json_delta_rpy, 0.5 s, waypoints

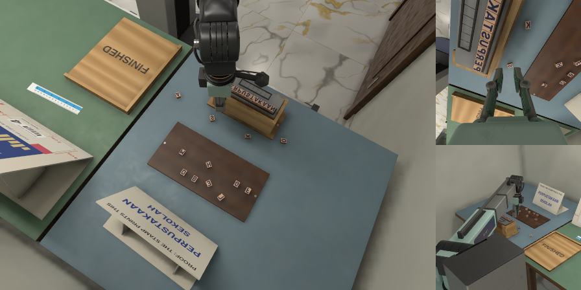R 459 -624 106, 6 9 -99, 43 -90 -6, 22. Camera 603 -979 743, -13 36 -92, 86 50 7

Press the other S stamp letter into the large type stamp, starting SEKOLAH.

{"arm": {"position": {"x": -12.5, "y": -5.7, "z": -69.9}, "rotation": {"roll": 0.5, "pitch": -0.5, "yaw": 15.0}}}
